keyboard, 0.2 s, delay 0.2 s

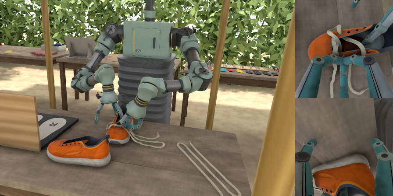R -162 508 1149, 13 99 -10, 93 -8 37, 142, tips 0 -82 146, 71 41 146, -71 41 147. L -72 483 1016, -38 88 27, -15 -34 93, 0, tips 0 6 134, 6 -5 134, -6 -3 134. Base. Camera 535, 1 32 95, 100 -5 0

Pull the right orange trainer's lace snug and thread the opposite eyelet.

L> d1 r4 s1
